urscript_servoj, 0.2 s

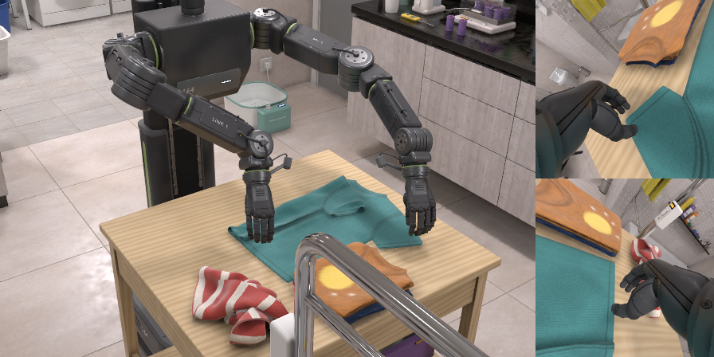R joints 103 20 -128 96 60 -65 114, 573 -105 885, -2 0 -100, 91 -41 -2, 30, tips 12 18 105, 17 60 105, 4 60 105, -10 61 102, -23 63 92. L joints 82 25 -105 40 111 -39 -20, 712 216 863, -3 2 -100, -88 47 3, 28, tips 12 -19 104, 18 -59 105, 4 -60 105, -10 -60 102, -23 -62 92. Torso joints 718. Base. Camera 1663 -795 1776, -73 47 -50, 54 84 -1
servoj([1.7921, 0.3452, -2.2425, 1.6701, 1.0452, -1.1272, 1.9867]) # right
rq_move(159) # right
set_thumb([0.012, 0.018, 0.105]) # right
set_index([0.017, 0.060, 0.105]) # right
set_middle([0.004, 0.060, 0.105]) # right
set_ring([-0.010, 0.061, 0.102]) # right
set_little([-0.023, 0.063, 0.092]) # right
servoj([1.4239, 0.4304, -1.8265, 0.6973, 1.9369, -0.6722, -0.3495]) # left
rq_move(166) # left
set_thumb([0.012, -0.019, 0.104]) # left
set_index([0.018, -0.059, 0.105]) # left
set_middle([0.004, -0.060, 0.105]) # left
set_ring([-0.010, -0.060, 0.102]) # left
set_little([-0.023, -0.062, 0.092]) # left
set_torso([0.718])
set_base([0.000, 0.000, 0.0000])

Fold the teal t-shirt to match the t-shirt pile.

servoj([1.7407, 0.2724, -2.2250, 1.4629, 1.1325, -1.1154, 1.9327]) # right
set_little([-0.023, 0.062, 0.092]) # right
servoj([1.4236, 0.4303, -1.8260, 0.6966, 1.9376, -0.6728, -0.3506]) # left
rq_move(165) # left
set_middle([0.004, -0.059, 0.105]) # left
set_little([-0.023, -0.061, 0.092]) # left
